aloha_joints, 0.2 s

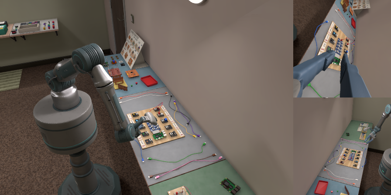R joints 85 50 106 54 69 -28, 253 -418 196, 72 43 -55, 69 -34 64, 21. Torso joints 308. Base. Camera -335 -1139 1063, 54 60 -58, 73 -68 -3
[1.486, 0.879, 1.854, 0.936, 1.205, -0.484, 0.24, 0.308, 0.000, 0.000, 0.000]

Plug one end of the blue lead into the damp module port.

[1.485, 0.875, 1.860, 0.937, 1.202, -0.487, 0.24, 0.308, 0.005, 0.008, 0.000]
